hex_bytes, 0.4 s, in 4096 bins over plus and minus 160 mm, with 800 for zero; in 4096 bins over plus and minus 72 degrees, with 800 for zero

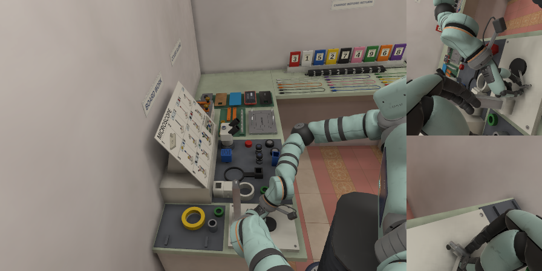R 84 848 502, 0 100 0, -96 0 -29, 0, tips 13 30 105, 14 50 106, 6 36 55. L 35 678 405, -32 93 18, -42 3 -91, 40, tips 13 -13 104, 17 -66 106, 4 -66 105. Base. Camera 1681, -8 62 78, 99 12 0

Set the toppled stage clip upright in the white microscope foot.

8867B47EB8028008FCFFF80080080080080080080080080080080080080080080080A800800800800800800800800800800800800
